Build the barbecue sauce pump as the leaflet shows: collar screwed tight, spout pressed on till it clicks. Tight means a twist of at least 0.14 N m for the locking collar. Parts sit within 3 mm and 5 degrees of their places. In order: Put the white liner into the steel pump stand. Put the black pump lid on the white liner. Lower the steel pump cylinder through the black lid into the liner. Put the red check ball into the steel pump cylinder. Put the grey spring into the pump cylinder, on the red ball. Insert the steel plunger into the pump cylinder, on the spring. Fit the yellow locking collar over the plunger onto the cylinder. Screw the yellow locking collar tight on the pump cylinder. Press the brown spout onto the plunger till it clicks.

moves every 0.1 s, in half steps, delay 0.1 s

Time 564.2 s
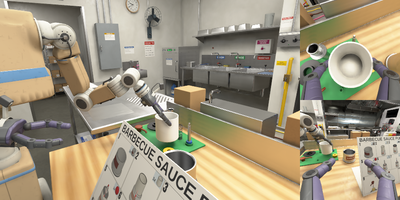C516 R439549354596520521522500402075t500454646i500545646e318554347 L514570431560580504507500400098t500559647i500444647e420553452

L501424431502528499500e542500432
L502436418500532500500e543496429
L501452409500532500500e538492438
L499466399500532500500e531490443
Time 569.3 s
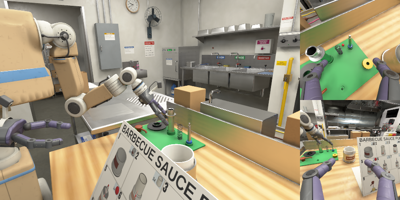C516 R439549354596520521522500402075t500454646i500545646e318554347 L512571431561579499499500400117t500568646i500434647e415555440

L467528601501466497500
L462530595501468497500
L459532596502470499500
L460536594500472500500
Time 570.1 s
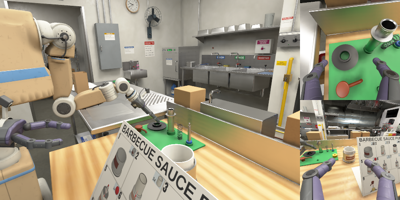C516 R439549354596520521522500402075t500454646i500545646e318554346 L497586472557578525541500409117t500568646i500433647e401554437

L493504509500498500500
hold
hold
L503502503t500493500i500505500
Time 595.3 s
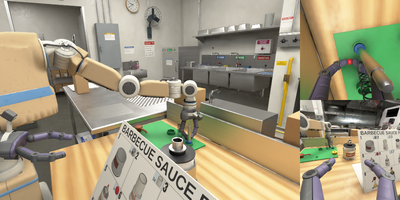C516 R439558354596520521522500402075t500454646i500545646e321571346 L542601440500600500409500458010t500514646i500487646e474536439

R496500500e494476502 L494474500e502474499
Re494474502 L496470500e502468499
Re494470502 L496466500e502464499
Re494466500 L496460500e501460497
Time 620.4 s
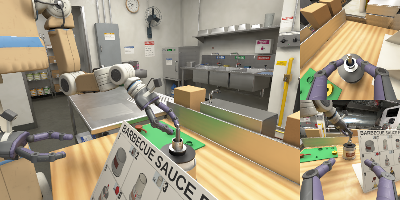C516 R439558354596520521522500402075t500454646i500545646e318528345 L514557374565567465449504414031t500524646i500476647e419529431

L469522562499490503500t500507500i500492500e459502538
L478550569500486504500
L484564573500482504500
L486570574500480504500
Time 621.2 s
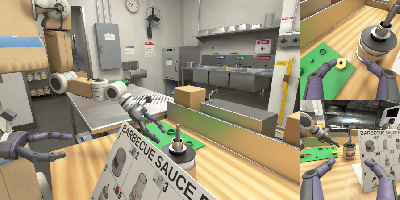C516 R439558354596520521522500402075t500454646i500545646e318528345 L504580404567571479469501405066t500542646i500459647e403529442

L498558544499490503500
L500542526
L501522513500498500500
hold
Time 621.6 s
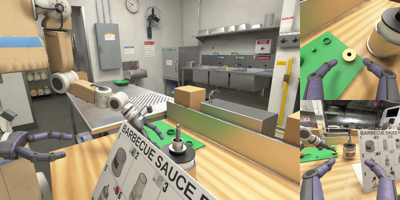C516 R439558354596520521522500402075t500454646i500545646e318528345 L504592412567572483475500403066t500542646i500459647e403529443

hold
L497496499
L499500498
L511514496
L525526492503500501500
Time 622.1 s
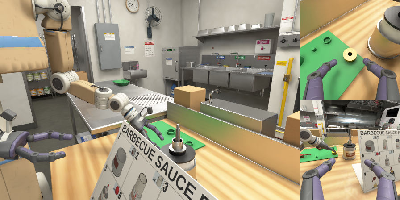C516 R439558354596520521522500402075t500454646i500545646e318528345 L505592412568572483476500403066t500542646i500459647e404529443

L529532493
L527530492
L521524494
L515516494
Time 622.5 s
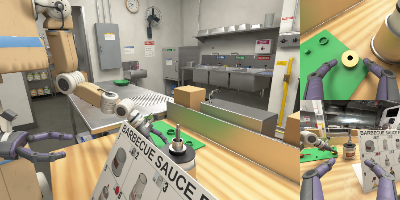C516 R439558354596521521522500402075t500454646i500545646e318528345 L511599411567572484476501403066t500542646i500459647e412529440

L507506497
hold
hold
Lt500495500i500505500
hold
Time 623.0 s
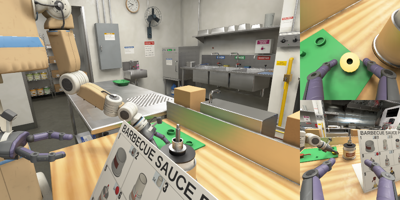C516 R439558354596520521522500402075t500454646i500545646e318528345 L513602410567572484476501403065t500542646i500459647e416529438

Lt500495500i500505500
Lt500495500i500505500
Lt500495500i500505500
Lt500495500i500505500
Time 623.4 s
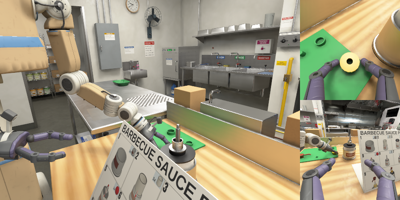C516 R439558354596520521522500402075t500454646i500545646e318528345 L513602410567572484476501403052t500535646i500466647e416529438

Lt500495500i500505500
Lt500495500i500505500
Lt500499500i500501500
Lt500492498i500513497
Lt500484495i500525492
Lt500478492i500533487
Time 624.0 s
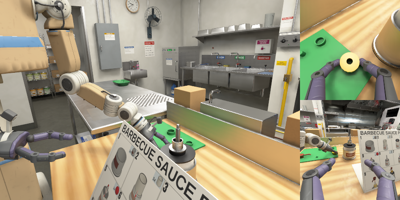C516 R439558354596520521522500402075t500454646i500545646e318528345 L513602410567572484476501403044t500530646i500470647e416529438

L498492501
L497472497t500477493i500532488e496500510
L497446493500502500500t500478493
L499420486500506500500
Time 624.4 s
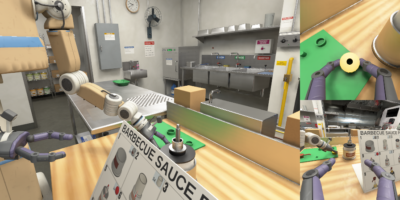C516 R439558354596520521522500402075t500454646i500545646e318528345 L513601410567572484476501403041t500529645i500471646e415529439

L500406474500510500500
L500400468500512500500
L500400463500514500500
L502402461500514500500e514500499
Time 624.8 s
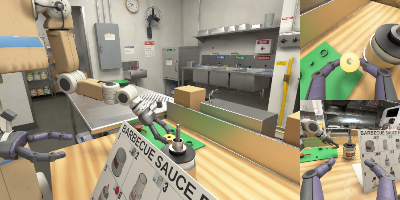C516 R439558354596520521522500402075t500454646i500545646e318528345 L514582405566573480470501405041t500529645i500471646e412529441

L503402458497514499500e522500491
L503404454497514499500e526500474
L502406450500514500500
L500412442500514500500
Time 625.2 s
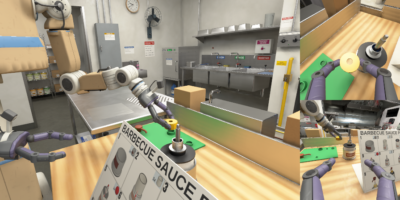C516 R439558354596520521522500402075t500454646i500545646e318528345 L514564397564572474461500408041t500529645i500471646e416529439

L503420436500514500500
L504440429500512500500
L502468430500508500500
L501498444500506500500
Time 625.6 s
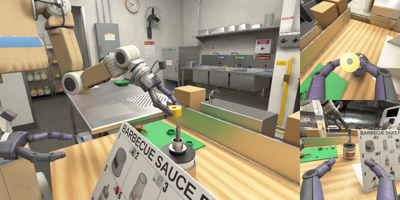C516 R439558354596520521522500402075t500454646i500545646e318528345 L516546382561573467452501412041t500529645i500471646e424528429

L500516461
L499514481
hold
hold
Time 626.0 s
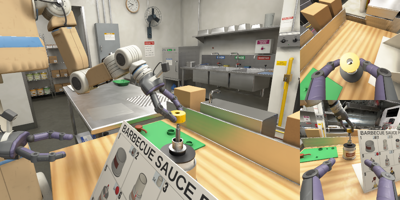C516 R439558354596520521522500402075t500454646i500545646e318528345 L517547373560573466450501414041t500529645i500471646e430527431

L496496500
hold
hold
L497500499
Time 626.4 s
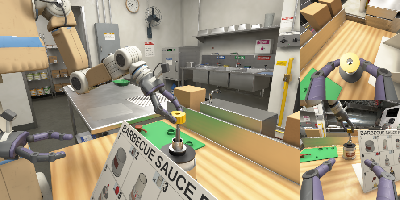C516 R439558354596520521522500402075t500454646i500545646e318528345 L517548373560573466449501414041t500529645i500471646e430527431

L499504496498500501500
L499510496
L497516499
L496522501
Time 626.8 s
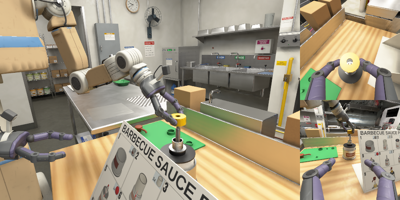C516 R439558354596520521522500402075t500454646i500545646e318528345 L517550372559573465449500414041t500529645i500471646e430527431

L496526501e502500516
L496538501
L494546502
L494546502
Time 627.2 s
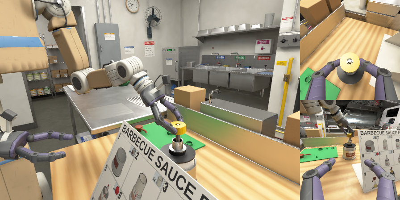C516 R439558354596520521522500402075t500454646i500545646e318528345 L517558372559573465449500414041t500529645i500471646e429527434

L496536500
L496524500
L496514501
L496506501
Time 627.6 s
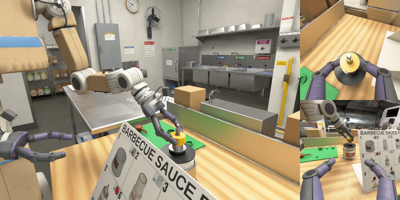C516 R439558354596520521522500402075t500454646i500545646e318528345 L517565372559573465449500414041t500529645i500471646e428527435

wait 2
L496494500t500483495i500525492
Lt500494499i500509499
Lt500501500i500499500
L497494499501498502500t500503500i500497500
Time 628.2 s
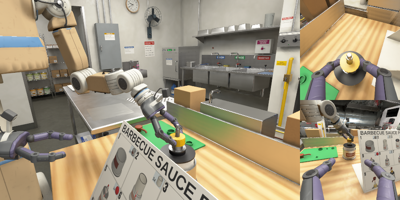C516 R439558354596520521522500402075t500454646i500545646e318528345 L516566372559573465449500414042t500529646i500470647e428527435

L499494498502484516500t500505500i500496500
L501494497504468533500t500509500i500492500
L500492496505460541500i500493500
L500492496508460542500t500504500
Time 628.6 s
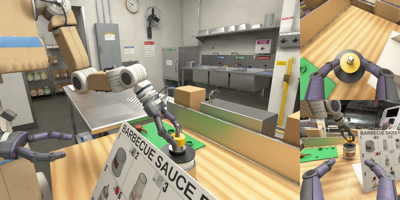C516 R439558354596520521522500402075t500454646i500545646e318528345 L517566372554580473460496408053t500535646i500466647e432526430

L501494497508460542500
L502494499507460540500
L502492499505460541500
L504492499506460543500
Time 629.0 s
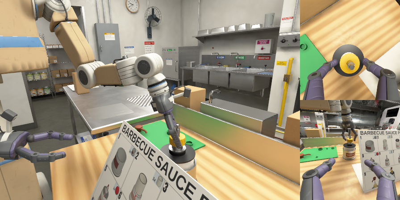C516 R439558354596520521522500402075t500454646i500545646e318528345 L517566372529595491495492400061t500539646i500461647e443519418

L504494499506460543500
L502494499507458538500
L497494499503440525500
L496496500501424508500
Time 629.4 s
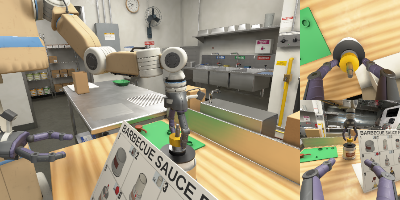C516 R439558354596521521522500402075t500454646i500545646e318528345 L518565372501600499529499404061t500539646i500461647e456506406

L494496502500418500500
L494496502500414500500e504486488
L496496500500414500500
L496496501500422500500
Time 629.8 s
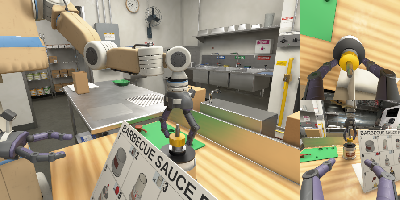C516 R439558354596520521522500402075t500454646i500545646e317528345 L517565372500600499579499438061t500539646i500461647e458502403

L496496501502448499500e506476478
hold
hold
hold
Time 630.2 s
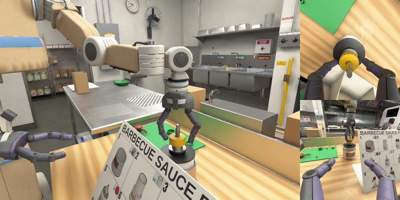C516 R439558354596520521522500402075t500454646i500545646e317528345 L518565372500600500594500465061t500539646i500461647e459498399

hold
hold
L494496502
hold
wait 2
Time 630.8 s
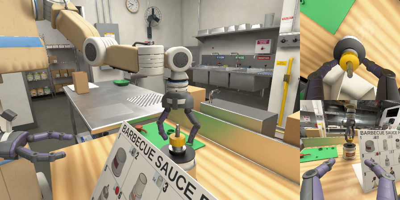C516 R439558354596520521522500402075t500454646i500545646e317528345 L517565372500600500594500465061t500539646i500461647e459499400

Lt500495500i500505500
hold
Lt500495500i500505500
Lt500495500i500505500
Lt500495500i500505500
Lt500495500i500505500
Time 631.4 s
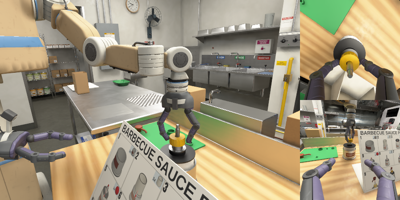C516 R439558354596520521522500402075t500454646i500545646e317528345 L517565372500600500593500465050t500533646i500467647e459499400

Lt500495500i500501500
Lt500493499i500511498
Lt500477492i500535487
Lt500464483i500552471
L494498502t500460479i500556465
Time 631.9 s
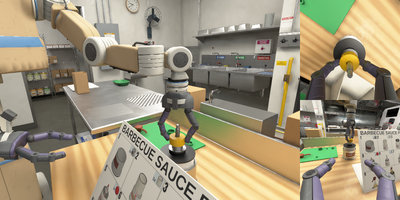C516 R439558354596520521522500402075t500454646i500545646e317528345 L517565372500600500594500465042t500528646i500470647e459499400

L494502502t500459478i500556464
L494504502500526500500t500460479
L492504501500570500500
L492504501500604500500
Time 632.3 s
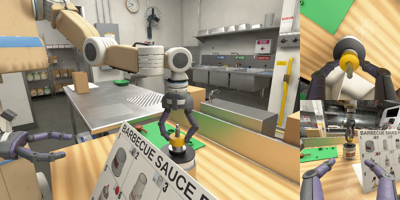C516 R439558354596520521522500402075t500454646i500545646e317528345 L517566372500600500591500459040t500527645i500470646e459499400

L493504503500616500500
L493504503500618500500
L491504504498618501500
L491504506498618501500
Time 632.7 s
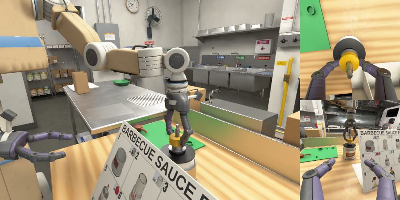C516 R439558354596520521522500402075t500454646i500545646e318528345 L517566372500600500534500406040t500527645i500470646e458503404

L493504505500618500500
L493504505500620500500
L494504507498620501500
L494504507498618501500
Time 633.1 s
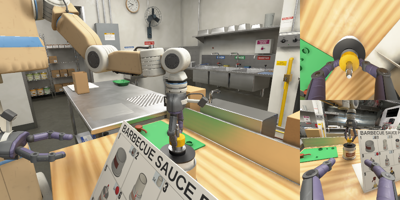C516 R439558354596520521522500402075t500454646i500545646e318528345 L517566372500600500461500408040t500527645i500470646e458505407

L494504507500616500500
L496504506500618500500e523482510
L496504506500618500500
L496504506501616502500
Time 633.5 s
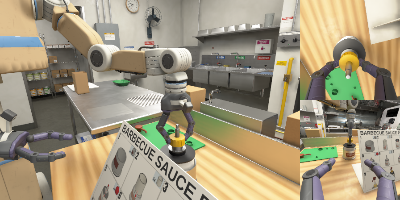C516 R439558354596520521522500402075t500454646i500545646e318528345 L517566372501600500402501481040t500527645i500470646e460504409

L498504505501616502500
L498504505501618502500
L498504505500616500500
L497504503500618500500
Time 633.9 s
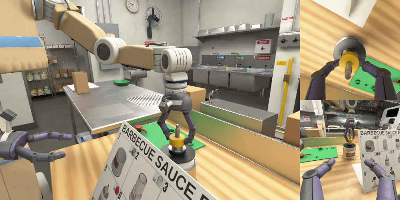C516 R439558354596520521522500402075t500454646i500545646e318528345 L517566373500600500415500553040t500527645i500470646e466498410

L497504503501616502500
L499504503501618502500
L497504503501618502500
L496504501500616500500
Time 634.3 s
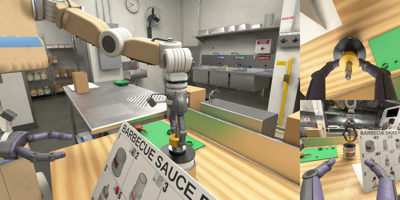C516 R439558354596520521522500402075t500454646i500545646e318528345 L517566373500600500496500600040t500526645i500470646e470491410

L496504501500618500500
L496502501500618500500
L496502501502616499500
L494504502502594499500
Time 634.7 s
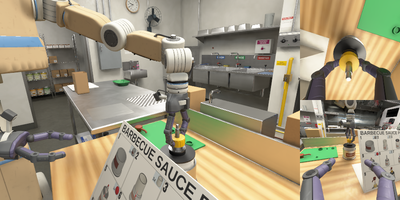C516 R439558354596520521522500402075t500454646i500545646e318528345 L518566372500600499564500576040t500526645i500470646e473485409

L494502502500548500500
hold
hold
L494498502t500470487i500546478
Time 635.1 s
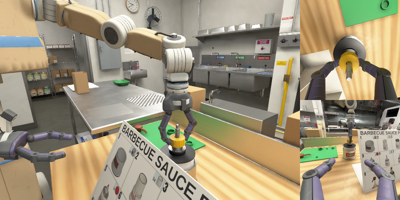C516 R439558354596520521522500402075t500454646i500545646e318528345 L518566372500600500594500533040t500526645i500470646e473483408

L496494501t500489497i500518496
L496494501t500501500i500499500
L494494502499494498500t500503500i500498500
L493494503499456498500t500505500i500496500
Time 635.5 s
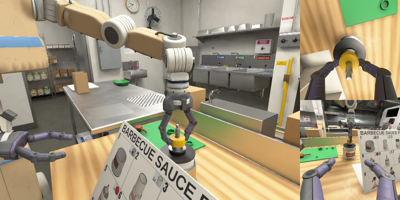C516 R439558354596520521522500402075t500454646i500545646e318528345 L518566372500600500594500533042t500528645i500468647e473483408

L493494503500416500500t500510500i500492500
L492494501500398500500t500509501i500493500
L492494501500392500500i500497500e493520505
L494496502500392500500e491522504
